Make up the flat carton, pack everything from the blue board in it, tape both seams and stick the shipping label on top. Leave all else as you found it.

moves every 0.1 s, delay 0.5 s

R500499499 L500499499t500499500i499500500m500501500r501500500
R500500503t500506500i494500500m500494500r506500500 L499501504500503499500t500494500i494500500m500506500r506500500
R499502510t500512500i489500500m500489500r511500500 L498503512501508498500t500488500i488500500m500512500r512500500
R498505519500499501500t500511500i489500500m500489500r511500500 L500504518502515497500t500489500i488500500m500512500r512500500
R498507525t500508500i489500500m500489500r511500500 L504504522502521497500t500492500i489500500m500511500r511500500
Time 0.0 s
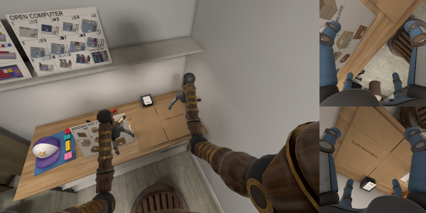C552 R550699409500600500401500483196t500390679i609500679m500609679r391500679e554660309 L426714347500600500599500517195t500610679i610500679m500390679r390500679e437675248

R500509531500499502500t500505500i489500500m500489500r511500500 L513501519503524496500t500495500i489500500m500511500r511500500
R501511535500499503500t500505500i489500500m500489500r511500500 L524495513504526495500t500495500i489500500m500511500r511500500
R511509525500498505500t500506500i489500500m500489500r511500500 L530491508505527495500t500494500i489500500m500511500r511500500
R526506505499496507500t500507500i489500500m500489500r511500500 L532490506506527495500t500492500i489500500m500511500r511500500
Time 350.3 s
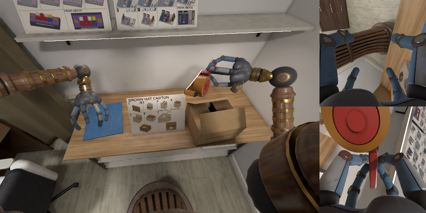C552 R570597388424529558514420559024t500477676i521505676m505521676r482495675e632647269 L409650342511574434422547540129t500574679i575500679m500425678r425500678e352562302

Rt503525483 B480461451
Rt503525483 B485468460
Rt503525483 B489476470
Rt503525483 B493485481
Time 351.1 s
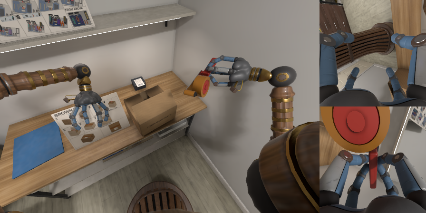C552 R569597388424529558514420559024t500477676i521505676m505521676r482495675e630646271 L407650342511574434421547540129t500574679i575500679m500425678r425500678e351562303

Rt503525483
Rt503525483
Rt503525483
Rt503525483
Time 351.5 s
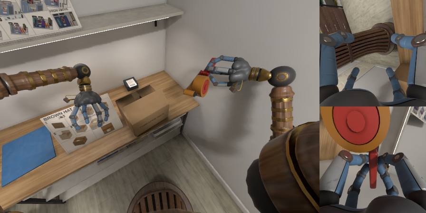C552 R569597388424529558514420559024t500477676i521505676m505521676r482495675e631646271 L407650342511574434422547540129t500574679i575500679m500425678r425500678e352562303

Rt503525483
Rt503525483
Rt503525483
R500501498t503525483 L500502498
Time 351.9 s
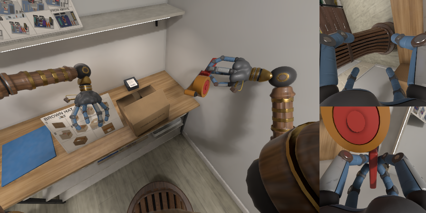C552 R570597388424529558514420559024t500477676i521505676m505521676r482495675e632646270 L408650342511574434422547540129t500574679i575500679m500425678r425500678e353562303

R500507498t503525483e501508502 L500508498e502510502
R500514498t503525483e502516503 L500515499e502518502
R499520499t503525483e501521503 L500521499e502524502
R499524499t503525483e497523501 L499525499e502526503
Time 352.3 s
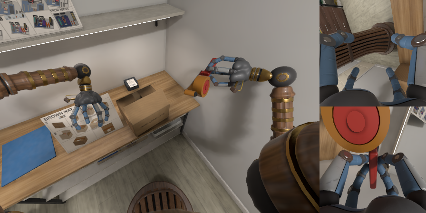C552 R570597388424529558514420559024t500477676i521505676m505521676r482495675e632646270 L408650342511574434422547540129t500574679i575500679m500425678r425500678e353562303

R500524498t503525483e497523500 L499525499e502526503
R500520498t503525483e500520501 L499521499e502523502
R500518498t503525483e502518502 L500519498e502521502
R500517498t503525483e502518503 L500518498e502521502
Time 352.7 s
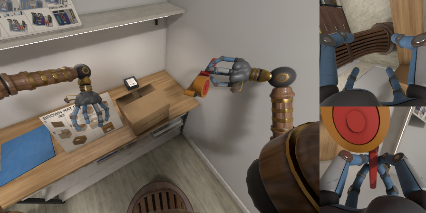C552 R570597388424529558514420559024t500477676i521505676m505521676r482495675e632647270 L408650342511574434422547540129t500574679i575500679m500425678r425500678e352562303

R500518498t503525483r526522482e501519503 L500519499e502522502
R499519499t503525483e501519502 L499520499e502522502
R499518499t503525483e502518502 L499519499e502521502
R500518498t503525483e502518502 L500519499e502521502
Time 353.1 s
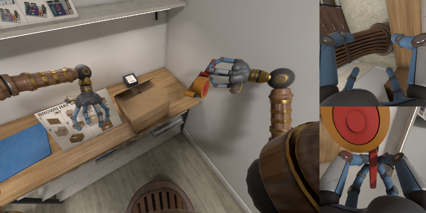C552 R570599388424529558514420559024t500477676i521505676m505521676r482495675e631648269 L408652342511574434422547540129t500574679i575500679m500425678r425500678e353563303

R500515498t503525483e503517503 L500517499e502520502
R499510499t503525483e505513505 L500511498e501516501
R499503499t503525483e504506504
R500499498t503525483 L499500499
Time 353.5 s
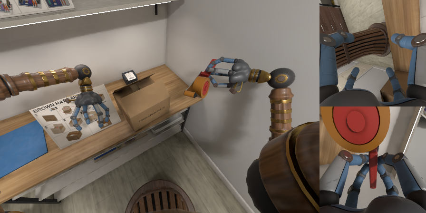C552 R570599388424529558514420559024t500477676i521505676m505521676r482495676e631648270 L408652342511574434422547540129t500574679i575500679m500425678r425500678e353563303

Rt503525483 L499500499
Rt503525483
Rt503525483
R499498501500500500500t503525483 L501499500t500503500i502500500m500498500r498500500
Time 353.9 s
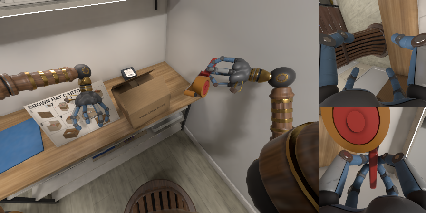C552 R570598388424529558514420559024t500477676i521505676m505521676r482495676e632647270 L408650342511574434422547540129t500574679i575500679m500425678r425500678e353562303

R495495509503500499500t503525483 L504492503502499501500t500508500i508500500m500492500r492500500
R490491519508500497500t503525483 L508484507505498503500t500513500i513500500m500487500r487500500
R484488530513501495500t503525483 L512475513507497504500e505478504
R480485539516502494500t503525483 L516469517508496504500r494500500e508475507
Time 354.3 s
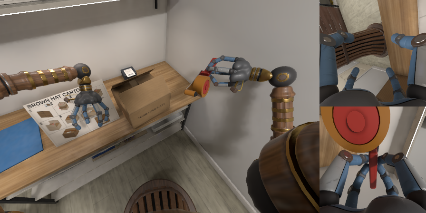C552 R570597388424529558514420559024t500477676i521505676m505521676r482495676e632646270 L408650342511574434422547540129t500574679i575500679m500425678r425500678e352562303

R478483544518503493500t503525483 L518464520509495505500e509471506
R477482545519503492500t503525483 L519462520510494505500e509471505
R477481545519503491500t503525483 L519461520511494505500e510473505
R477481545519504491500t503525483 L519461520511494505500e512472505
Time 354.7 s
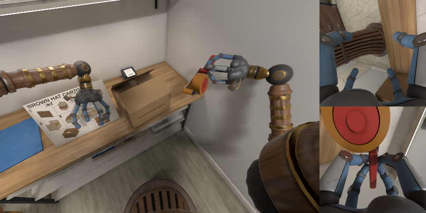C552 R568595393425528560512416553024t500477676i521505676m505521676r482495676e632645274 L410647344510577437420544541145t500582679i582500679m500418679r418500678e353559303

R477481546518505490500t503525483 L520462521511494504500e513472505
R477482546518506490500t503525483 L520463521510494504500e514474505
R477481546518506490500t503525483 L522468524511493504500e517477508
R478485545517506490500t503525483 L525475527512493504500e520480511
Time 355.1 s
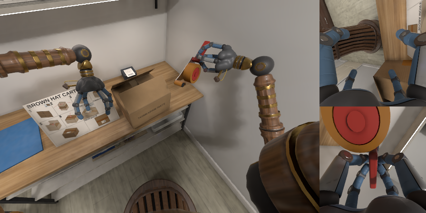C552 R559589413429520568501404529024t500477676i521505676m505521676r482495676e631641288 L418632354508585449414532540156t500588679i588500679m500412679r412500678e356546305

R484499542512506494500t503525483 L528486531512493504500e518498517
R492517537506505500500t503525483m478472480 L530496533512493503500e517513522
R503534526499504507500t503525483 L530504533512493503500e520511522
R511547515493502512500t503525483 L530506533512493503500e524504521
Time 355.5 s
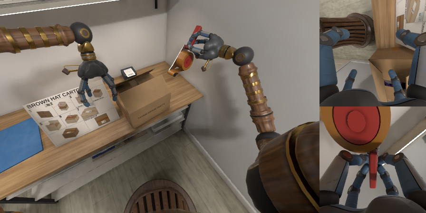C552 R549581435435511575486401502024t500477676i521505676m505521676r482495676e628635304 L427615364505593464409519536156t500588679i588500679m500412679r412500678e361533306

R515552509491501514500t503525483 L529512530512494502500e523505520
R515551508490501515500t503525483 L525520526510495501500e520509518
R514551508490501515500t503525483 L514533515507496501500e512517514
R512552508490501514500t503525483 L503541505e504522510
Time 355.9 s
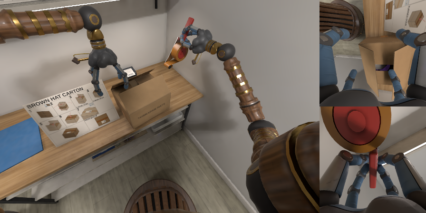C552 R542581454441503581476404486024t500478676i521505676m505521676r482495676e621631315 L440609378503598482404508528156t500588679i588500679m500412679r412500678e370530312

R508553506490500513500t503525483 L498539500e500522507
R506552503490500514500t503525483 L498532498e499520505
R503553501489501514500t503525483 L499527497e500518505
R501553499489501514500t503525483 L499525498e501517505
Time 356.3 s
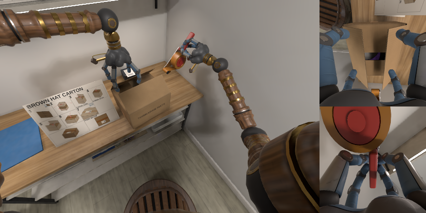C552 R548603460442501582495400498024t500477676i521505676m505521676r482495676e615641309 L452615393500600497402501519156t500588679i588500679m500412678r412500679e379531320

R499552498490500514500t503525483 L499524498m499501501e502516505
R498549498491500512500t503525483 L499525499r501500501e502518505
R498538499493500510500t503525483 L498523499e503515505
R498526499495500507500t503525483 L498520498e504512505
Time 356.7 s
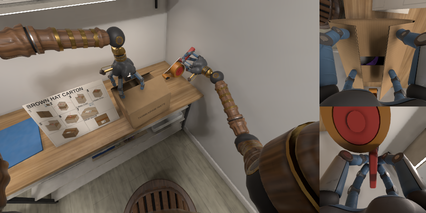C552 R553627463442501582517402513024t500477676i521505676m505521676r482495676e609649304 L454631394500600500402500517156t500588679i588500679m501412678r412500678e380539323

R499512499497500504500t503525483 L499513498
Rt503525483 Lr501502501
Rt503525483
Rt503525483 Lr500502500
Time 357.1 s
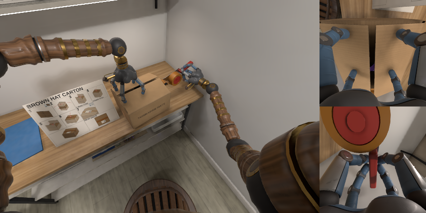C552 R553651463442501582536410526024t500477676i521505676m505521676r482496676e600655301 L454641395500600501402500517156t500588679i588500679m500412679r411500678e380545324

Rt503525483 Li501499500r500503500
R500498499499500501500t503525483 Lm501499499
R497498497t503525483
R493498495t503525483 Li501498500
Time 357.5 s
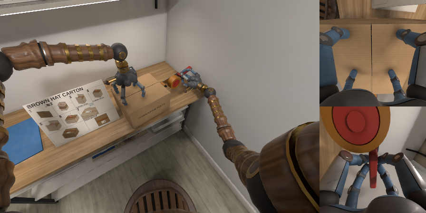C552 R553659463442501581541414530024t500477676i521505676m505521676r482496676e597657301 L454646395500600501402500518155t500588679i587501679m499413679r413499679e380547325

R490498493499501501500t503525483 Li501498501
R490498492t503525483
R490499492t503525483 Lr500503500
R490499493t503525483
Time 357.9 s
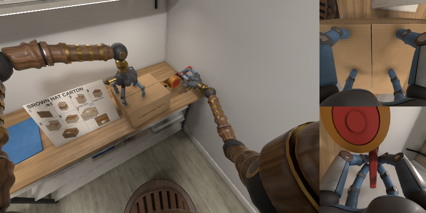C552 R553659463442501582541414531024t500477676i521505676m505521676r482496676e597657301 L454646395500600500402500518156t500588679i587501678m500413679r413499679e380547325

R492499494t503525483
Rt503525483 Li502498500
Rt503525484
Rt503525484
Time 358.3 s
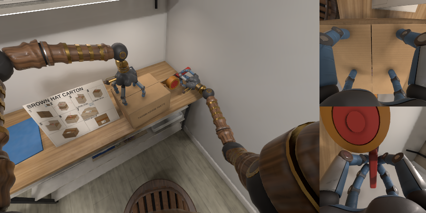C552 R549659461443501582542414531024t500477676i521505676m505521676r482496676e596659299 L454646395500600500402500518156t500588679i587500679m500412678r412499679e380547325

Rt503525484
R497494498t503525484
R497488498t503525484e507496504 Li502497500
R497483497t503525484 Lr499503500
R497481497t503525484 Lr499503501
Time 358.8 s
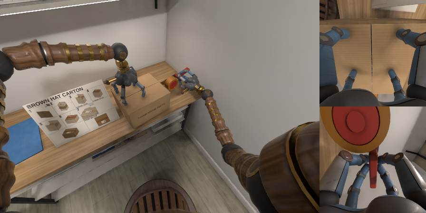C552 R547660460443501582542414531024t500478676i521505676m505521676r482496676e595660297 L454646395500600500402500518156t500588679i587500679m500412678r413500679e380547325

R497480498t503525484m477471480
R497480498t503525484 Lm500500501
R497479498500499500500t503525484
R497479498502499498500t503525484
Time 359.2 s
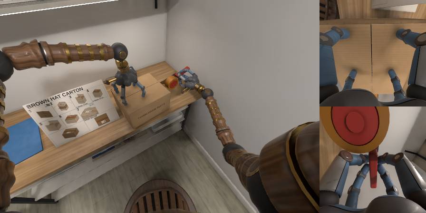C552 R547657459443501582542414530024t500478676i521505676m505521676r482496676e596659297 L454645395500600500402500518156t500588679i588500679m500412678r413500679e380547325

R496472497505500494500t503525484e511491506 Lr499502500
R494463496509500488500t503525484e516488508 Lm500501500r499501500
R492456494512500484500t503525484
R489454492513500482500t503525484 Li501499501
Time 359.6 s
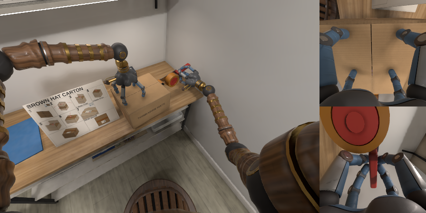C552 R547649459443502582541414530024t500478676i521505676m505521676r482496676e599658298 L454645395500600500402500518156t500588679i588500679m500412679r413501679e380547325

R486456489514500481500t503525484 Lr499501500
R483458487514499481500t503525484
R479460484514499481500t503524484 Li501499500
R476462482515500481500t504524484
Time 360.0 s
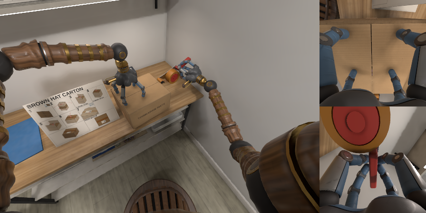C552 R545636459443501582527406521024t500478676i521505676m505521676r482496676e604654299 L454645395500600500402500518156t500588679i588499679m500412679r412501679e380547325

R474466481515500481500t504524484
R472470480515500481500t503524484 Lr499501499
R469474478515500481500t504524484
R467477476514500481500t504524484e498497507 Li501499500
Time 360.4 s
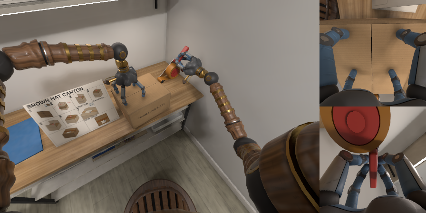C552 R539618454443502582497400500024t500478676i521505676m505521676r482496676e609651301 L454645395500600500402500518156t500588679i588499679m500412679r412500679e380547325

R466480475514500480500t504524484e498497507
R466484474515500480500t504524484e494500506 Li501500500m499500500r499500501
R464490474515499481500t504524484e492502505
R464494474515499481500t504524484m478471479
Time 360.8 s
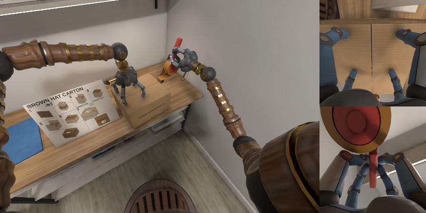C552 R528604446444501583466408478024t500478676i521505676m505521676r482496676e608650303 L454645395500600500402500518156t500588679i588500679m500412679r412500679e380547325

R467497476513500482500t504524484
R473499480511500485500t504524484r527522481 L499503498
R480500485508500490500t504524484
R486501489504500495500t504524484
